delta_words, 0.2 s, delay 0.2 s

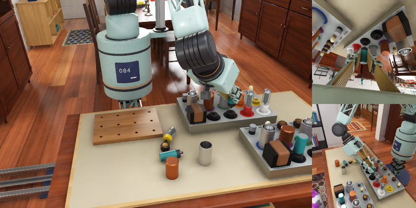R 250 473 828, 46 70 54, -75 -1 66, 27. Base. Camera 617, -2 52 86, 100 3 0

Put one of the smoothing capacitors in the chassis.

R down 10 tipaway 0 close 9 B500500500
